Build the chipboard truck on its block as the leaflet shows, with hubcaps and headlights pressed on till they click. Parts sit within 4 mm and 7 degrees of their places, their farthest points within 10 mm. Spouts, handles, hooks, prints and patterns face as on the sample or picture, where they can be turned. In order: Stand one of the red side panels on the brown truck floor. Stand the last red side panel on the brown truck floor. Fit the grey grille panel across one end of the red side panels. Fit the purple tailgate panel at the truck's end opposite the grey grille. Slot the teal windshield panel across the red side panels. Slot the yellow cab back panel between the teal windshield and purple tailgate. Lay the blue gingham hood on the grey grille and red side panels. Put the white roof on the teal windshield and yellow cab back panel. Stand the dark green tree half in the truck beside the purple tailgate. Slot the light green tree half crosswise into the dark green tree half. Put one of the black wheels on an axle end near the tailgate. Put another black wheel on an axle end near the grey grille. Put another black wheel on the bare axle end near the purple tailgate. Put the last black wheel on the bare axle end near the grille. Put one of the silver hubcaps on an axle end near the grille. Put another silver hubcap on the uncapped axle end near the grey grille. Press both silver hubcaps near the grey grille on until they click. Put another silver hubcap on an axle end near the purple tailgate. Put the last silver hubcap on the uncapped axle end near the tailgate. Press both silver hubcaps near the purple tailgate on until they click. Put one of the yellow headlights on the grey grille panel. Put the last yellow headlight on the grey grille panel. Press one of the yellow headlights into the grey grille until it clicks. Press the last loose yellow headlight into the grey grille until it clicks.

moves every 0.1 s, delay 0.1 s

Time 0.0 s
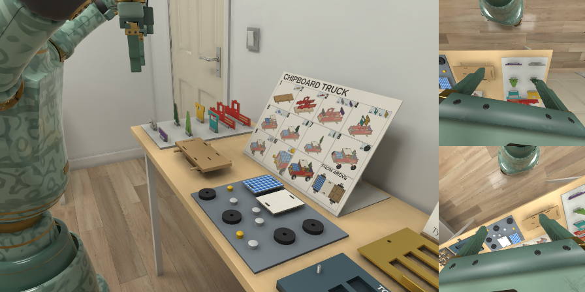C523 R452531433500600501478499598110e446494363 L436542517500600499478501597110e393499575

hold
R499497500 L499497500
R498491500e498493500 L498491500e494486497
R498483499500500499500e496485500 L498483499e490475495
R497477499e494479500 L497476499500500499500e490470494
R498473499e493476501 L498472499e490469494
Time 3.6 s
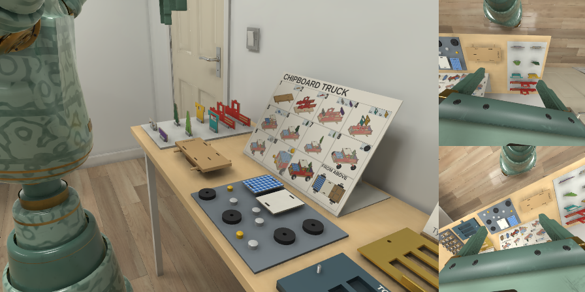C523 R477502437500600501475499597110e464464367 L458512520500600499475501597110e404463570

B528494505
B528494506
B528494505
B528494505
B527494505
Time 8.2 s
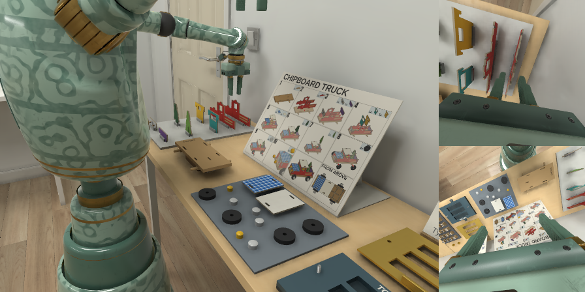C523 R515502445500600501470499596110e507464375 L516584580499600500589501545027e445515583

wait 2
L502510498499500499500
L505522498499500498500
L504533498
L501536499e506516493
L499530500e505511495
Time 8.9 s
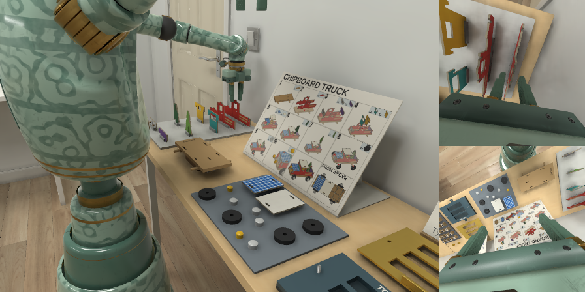C523 R515502445500600501470499596110e507464375 L518592580501600499589500545027e447519581

L499520500
L500509500
L500502500
hold
L499499499500500500472
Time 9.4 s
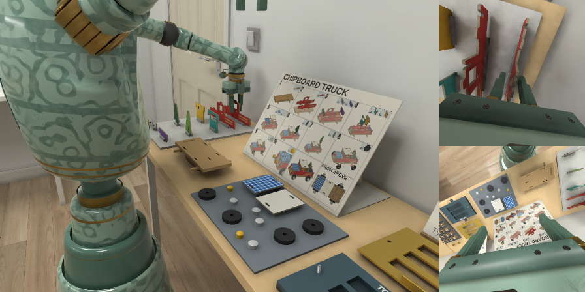C523 R515502445500600501470499596110e507464375 L518602580501600499589500545027e449523579

hold
hold
hold
hold
hold
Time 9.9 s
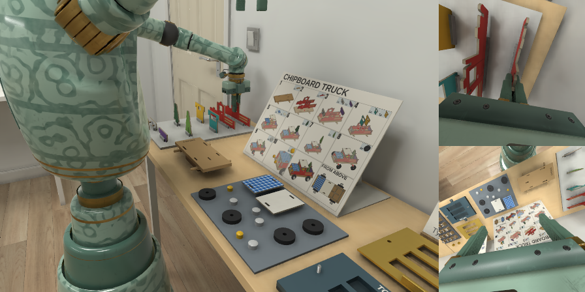C523 R515502445500600501470499596110e507464375 L518602580501600499589500545003e448523579

hold
hold
L499499500
hold
hold
L499491500
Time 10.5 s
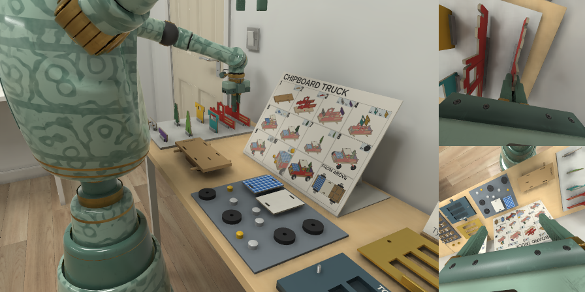C523 R515502445500600501470499596110e507464375 L518602580501600499589499545003e448523579

L499482499
L499472498
L500465496
L503461482
L506461465
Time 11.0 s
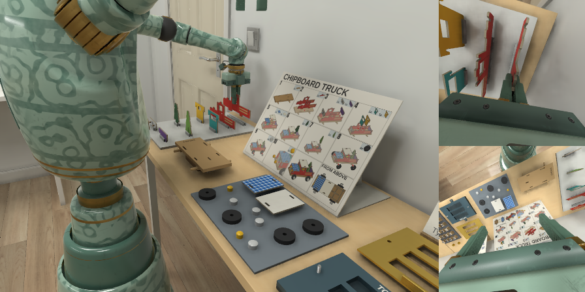C523 R515502445500600501470499596110e507464375 L518591579501600499589499545003e446518582

L508464453
L509467448
L507469444e518480490
L503470444
L497471444
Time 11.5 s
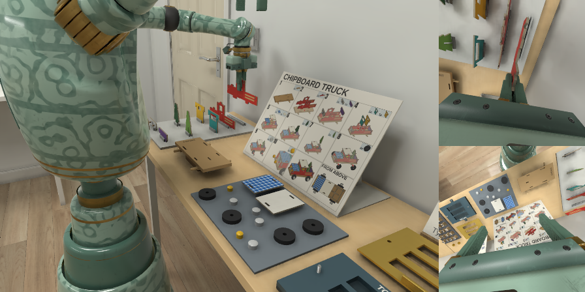C523 R515502445500600501470499596110e507464375 L521572555501600499589500545003e452508579

L492471444
L486473444
L480475445
L475476446
L472477448
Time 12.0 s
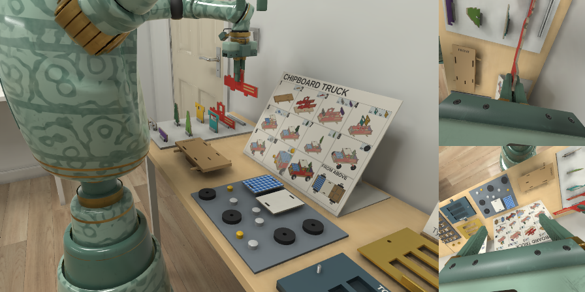C523 R515502445500600501470499596110e507464375 L515558526501600500589500545003e460497573

L471478448
L470480448
L470488449
L472500452
L478521461
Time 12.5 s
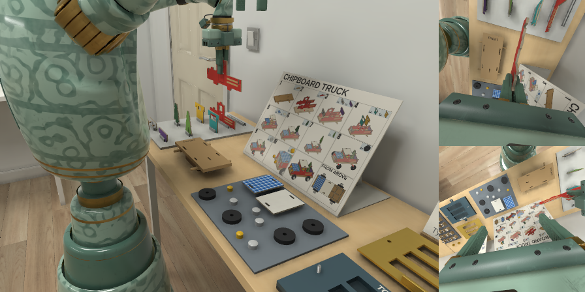C523 R515502445500600501470499596110e507464375 L499548498500600500589500545003e466485563

L485540473500500500500
L492553486
L496559494
L498560498
L499555500
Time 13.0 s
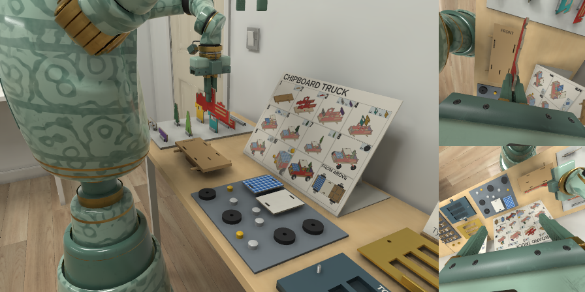C523 R515502445500600501470499596110e507464375 L492569486499600500589500545003e475497555

L500542500
L500529500
L500517500
L500508501
L500503501
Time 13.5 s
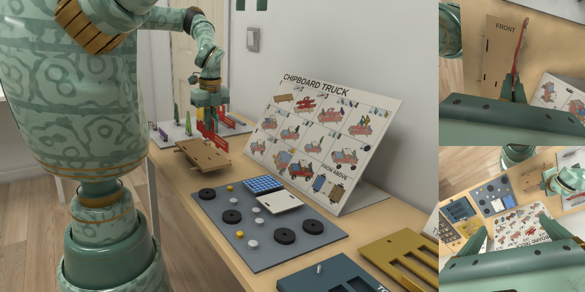C523 R515502445500600501470499596110e507464375 L492589486500600500589500545003e476511553

hold
hold
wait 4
L500501499
L500503499
L500504499
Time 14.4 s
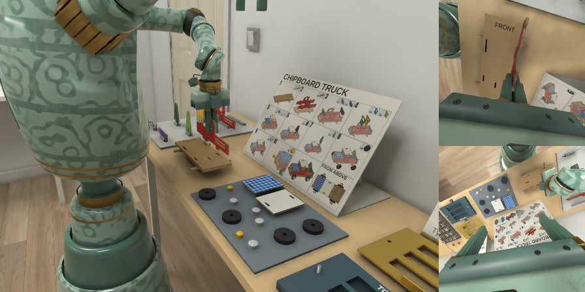C523 R515502445500600501470499596110e507464375 L492590486500600500589500545003e476512553

L500504500499500501500
L500505500
L500505499
L500504499
L500503499
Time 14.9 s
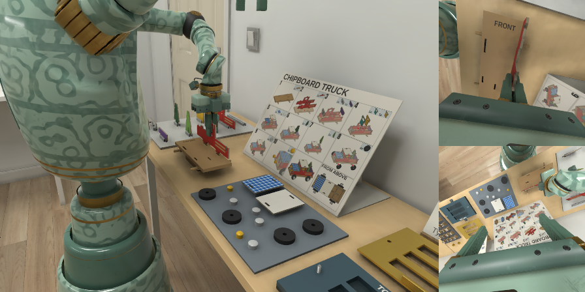C523 R515502445500600501470499596110e507464375 L492593486499600499589501545003e476515553

L500502500
L499502500
L499503500
L500504500
L500506500
